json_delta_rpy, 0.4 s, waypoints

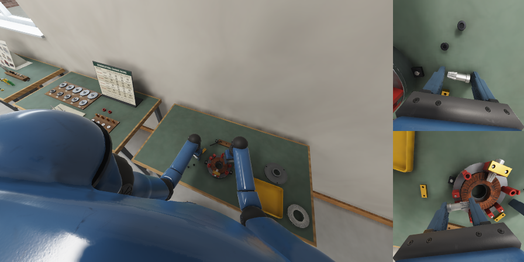R 482 -38 963, 0 0 -100, -50 87 0, 48. L 459 198 875, 0 0 -100, 23 97 0, 62. Base. Camera 97 29 1759, 53 23 -82, 40 -92 0

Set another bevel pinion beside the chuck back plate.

{"right": {"position": {"x": 27.5, "y": -65.8, "z": 10.6}, "rotation": {"roll": 0.1, "pitch": 0.0, "yaw": -9.0}, "grip": 0.41}, "base": {"forward": 0.1, "left": -0.2, "turn_left": 0.0}}
